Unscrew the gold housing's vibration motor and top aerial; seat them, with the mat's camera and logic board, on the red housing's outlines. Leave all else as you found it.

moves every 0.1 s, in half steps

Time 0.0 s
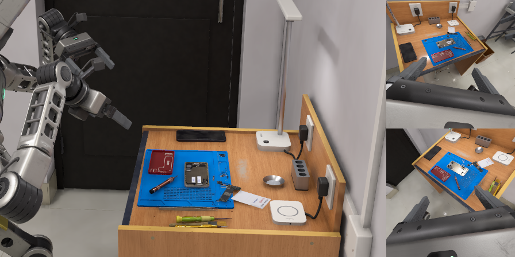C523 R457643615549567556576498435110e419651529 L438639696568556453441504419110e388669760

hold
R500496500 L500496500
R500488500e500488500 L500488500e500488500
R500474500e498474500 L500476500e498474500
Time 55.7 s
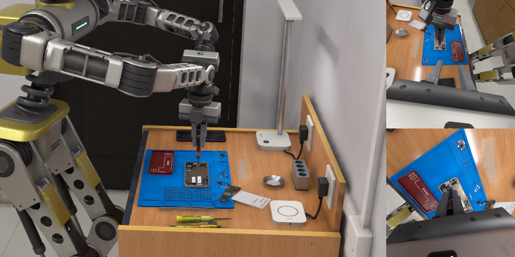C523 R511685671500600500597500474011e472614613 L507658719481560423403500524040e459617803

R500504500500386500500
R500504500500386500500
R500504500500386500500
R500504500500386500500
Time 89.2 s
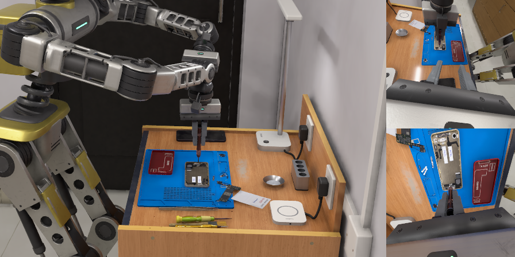C523 R512684672500600500400500498011e472617613 L507658719481560423403500524040e459617803

R500500500500524500500
hold
hold
R500500500500500500500
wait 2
R500502500
R501504502
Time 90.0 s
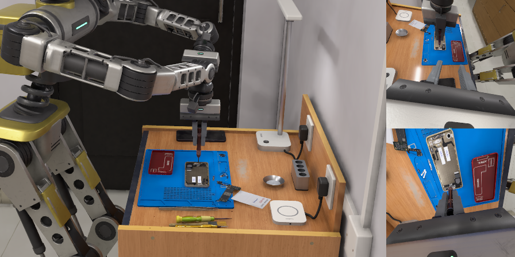C523 R512684672500600500400500503011e472617613 L507658719481560423403500524040e459617803

R501504502
R500504500
hold
R499504498
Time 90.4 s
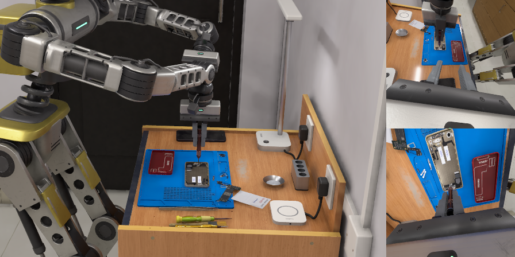C523 R512685672500600500400500503011e472617613 L507658719481560423403500524040e459617803

hold
hold
R500504500500454500500
R500504500500408500500
R500504500500390500500
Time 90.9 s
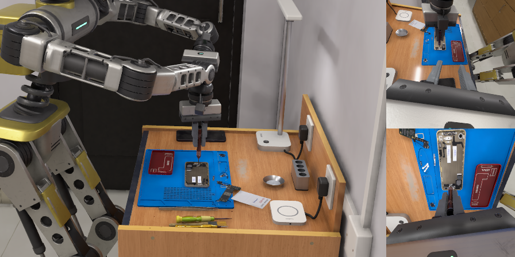C523 R512685672500600500404500471011e472617613 L507658719481560423403500524040e459617803

R500504500500388500500
R500504500500386500500
R500504500500386500500
R500504500500386500500
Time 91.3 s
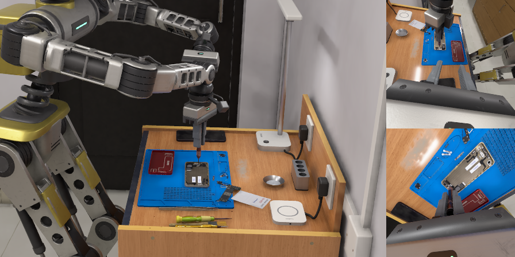C523 R512685672500600500457500410011e472615613 L507658719481560423403500524040e459617803

R502504499500386500500
R502504499500388500500
R500504500499388498500
R500504500499386498500
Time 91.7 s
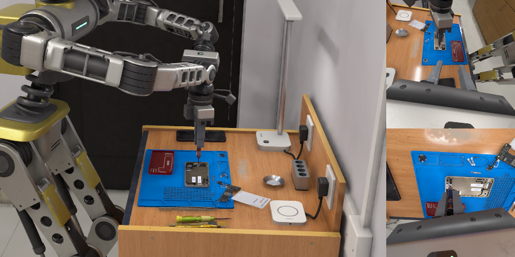C523 R512685672500600500537500407011e473614613 L507658719481560423403500524040e459617803

R500504500500386500500
R500504500500386500500
R499504498502386499500
R500504500500388500500
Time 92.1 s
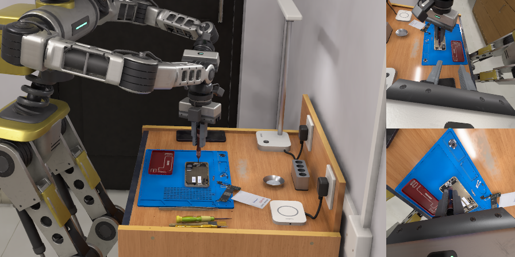C523 R512685672500600500594500465011e473613613 L507658719481560423403500524040e459617803

R500504500500388500500
R500504500500386500500
R500504500500386500500
R500504500500386500500
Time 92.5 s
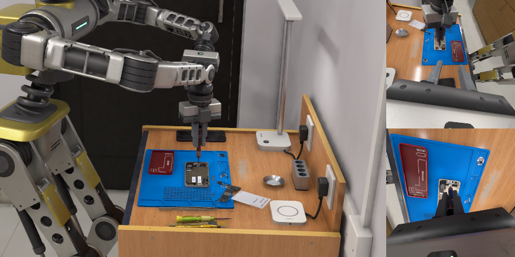C523 R512685672500600500593500536011e473612613 L507658719481560423403500524040e459617803

R500504500500386500500
R502504499501386502500
R500504500500386500500
R500504500500388500500
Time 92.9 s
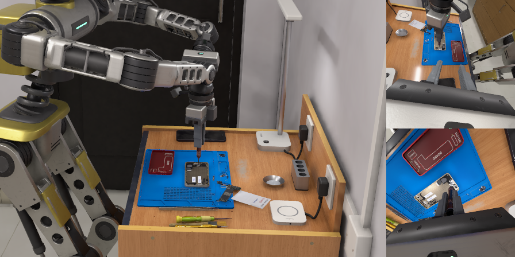C523 R512684672500600500527500596011e473611613 L507658719481560423403500524040e459617803

R500504500500394500500
R500504500500432500500
R500504500500474500500
hold
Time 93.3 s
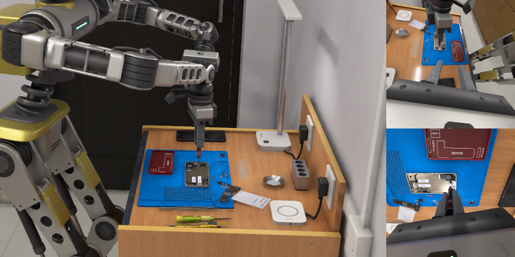C523 R512684672500600500477500597011e473611614 L507658719481560423403500524040e459617803

hold
R500500500
R500498500
R500494500
R500490500500508500500
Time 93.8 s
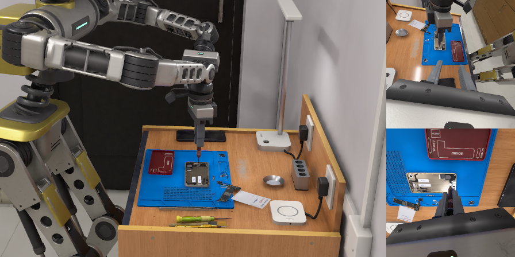C523 R512684672500600500477500597011e473611613 L507658719481560423403500524040e459617803

R500494500500546500500
R500498500500588500500
R500500500500608500500
R500500500500610500500
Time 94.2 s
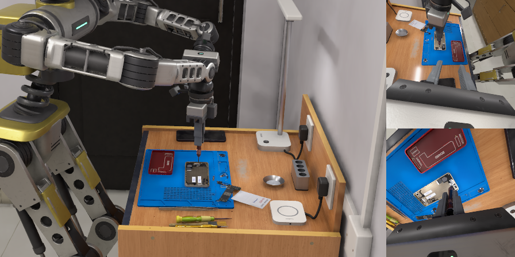C523 R512683672500600500539500592011e473611613 L507658719481560423403500524040e459617803

R500500500500612500500
R500500500500612500500e500496500
R500500500500612500500
R501500502500612500500
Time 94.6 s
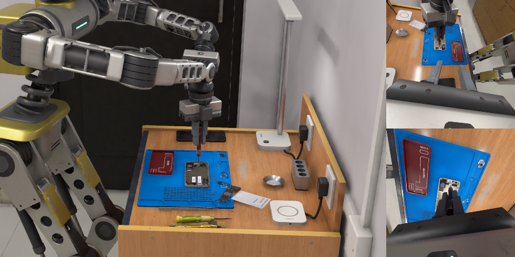C523 R512683672500600500594500533011e473610613 L507658719481560423403500524040e459617803

R500500500500612500500
R500500500500612500500
R500500500500612500500
R502500499500612500500
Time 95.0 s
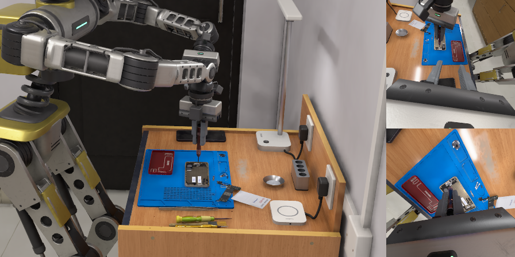C523 R512683672500600500593500463011e473611613 L507658719481560423403500524040e459617803

R499500498499612498500
R497500499499612498500
R500500500500612500500
R502500499501612502500
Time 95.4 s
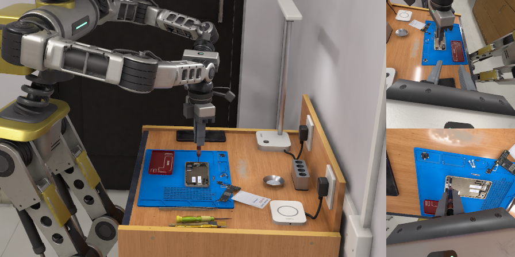C523 R512683672500600500525500403011e473612613 L507658719481560423403500524040e459617803

R501500502500612500500
R500500500500612500500
R498500501500612500500
R500500500500612500500
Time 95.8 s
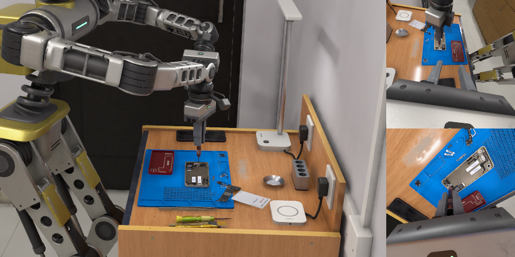C523 R512683672500600500446500416011e473614613 L507658719481560423403500524040e459617803

R500500500500612500500
R500500500500612500500e499498498
R500500500500612500500
R500498500500606500500
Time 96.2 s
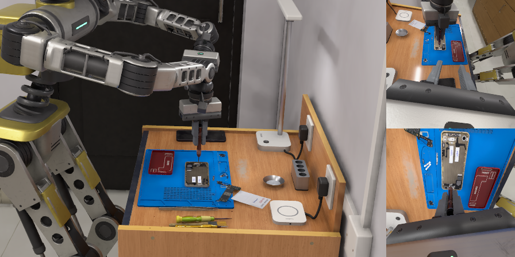C523 R512683672500600500402500483011e473614613 L507658719481560423403500524040e459617803

R498498501500566500500
R500500500500524500500
hold
hold
R498500501500500500500
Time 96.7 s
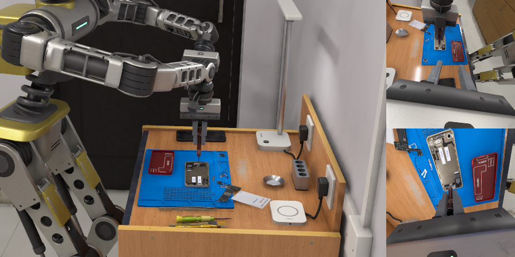C523 R512683672500600500400500503011e472615613 L507658719481560423403500524040e459617803

hold
R500500500
hold
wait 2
R500504500
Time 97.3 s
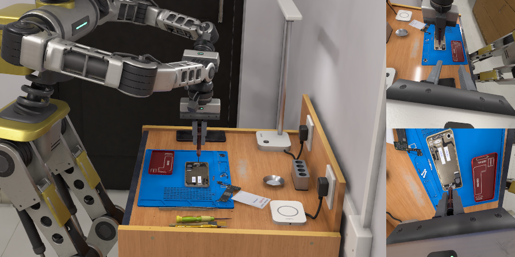C523 R512683672500600500400500503011e472615613 L507658719481560423403500524040e459617803

R502508499
hold
R500504500
R500504500
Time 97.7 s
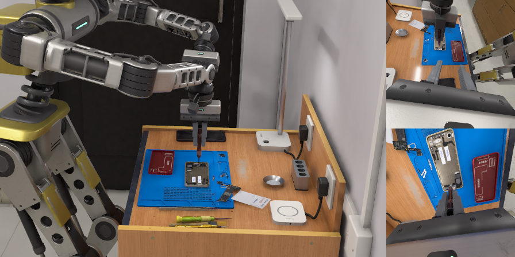C523 R512684672500600500400500503011e472615613 L507658719481560423403500524040e459617803

R500504500
hold
hold
R500504500500454500500
R500504500500408500500
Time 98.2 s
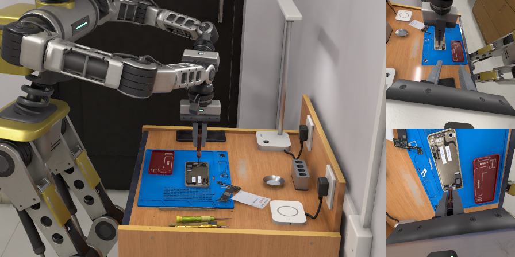C523 R512684672500600500400500490011e472615613 L507658719481560423403500524040e459617803

R500504500500390500500
R500504500500388500500
R500504500500386500500
R500504500500386500500
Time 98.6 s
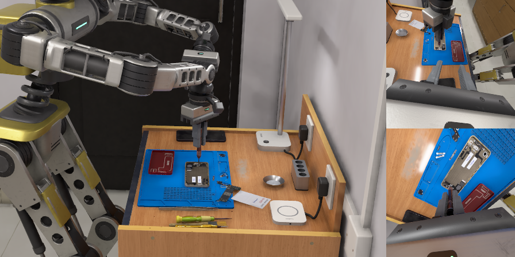C523 R512684672500600500439500421011e473614613 L507658719481560423403500524040e459617803

R499504498500386500500
R499504498500388500500
R499504498500388500500
R499504498500386500500
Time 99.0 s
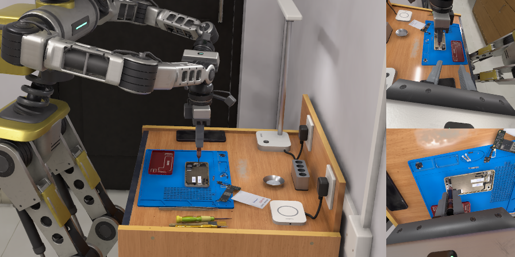C523 R512684672500600500517500401011e473613613 L507658719481560423403500524040e459617803

R499504498500386500500
R499504498500386500500
R500504500498386501500
R500504500498388501500
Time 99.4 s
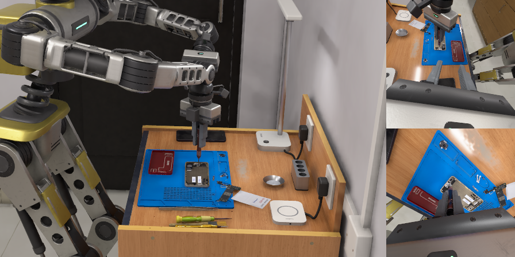C523 R512684672500600500584500446011e473612613 L507658719481560423403500524040e459617803

R499504498500388500500
R499504498500386500500
R499504498500386500500
R501504497500386500500
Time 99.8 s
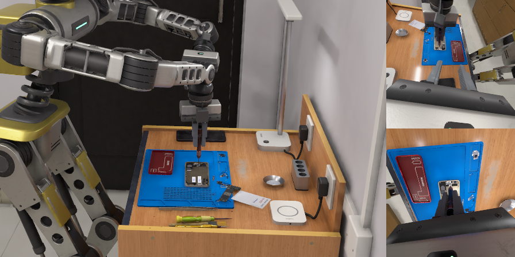C523 R512684672500600500597500526011e473611613 L507658719481560423403500524040e459617803

R501504497500386500500
R501504497500388500500
R502504499498388501500
R500504500497386499500
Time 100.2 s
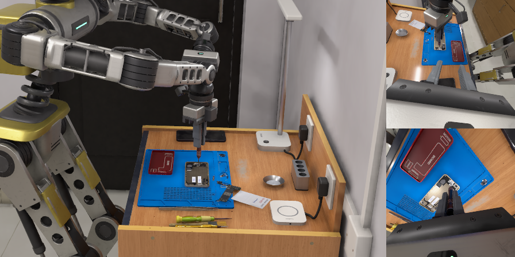C523 R512684672500600500547500589011e473611614 L507658719481560423403500524040e459617803

R499504498499386498500
R502504499500394500500
R501504497500434500500
R502504499500474500500
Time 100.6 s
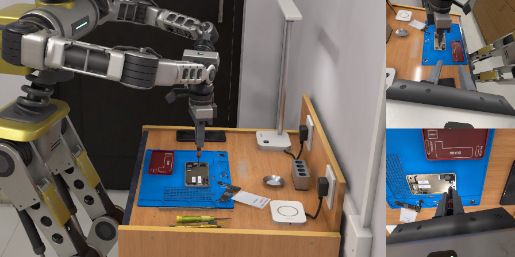C523 R512684672500600500479500598011e473610614 L507658719481560423403500524040e459617803

hold
hold
R499500498
R499496498
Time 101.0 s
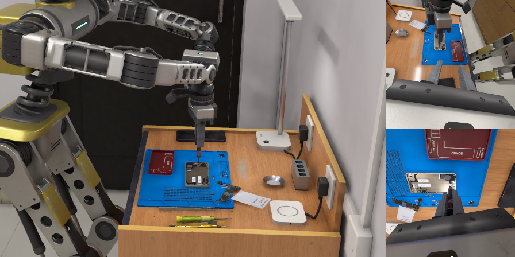C523 R512684672500600500477500597011e473610614 L507658719481560423403500524040e459617803

R502492499
R502490499
R500494500
hold
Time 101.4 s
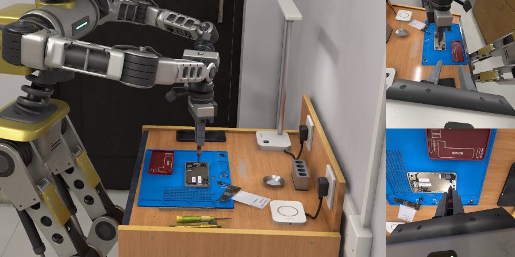C523 R512683672500600500477500597011e473610613 L507658719481560423403500524040e459617803

hold
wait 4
R500500500500546500500
R500500500500592500500
R500500500500610500500
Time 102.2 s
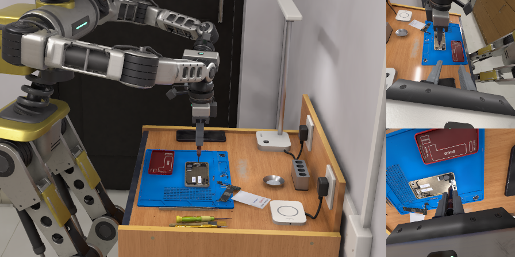C523 R512683672500600500509500600011e473610613 L507658719481560423403500524040e459617803

R500500500500612500500
R500500500500612500500
R500500500500612500500
R500500500500612500500
